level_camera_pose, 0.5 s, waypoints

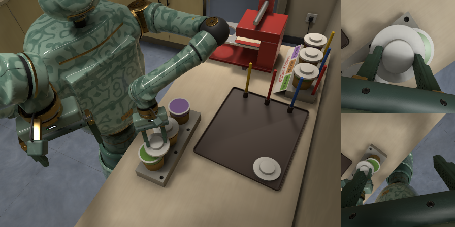R -265 465 306, -1 100 0, -91 -1 -43, 110. L -133 768 515, 6 96 -28, -97 -1 -24, 51. Base. Camera 936, -8 77 64, 99 11 0
R434616326499600500409499457110 L467692379506596472403499476051 B500500500

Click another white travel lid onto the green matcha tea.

L460696376506596472403499476050
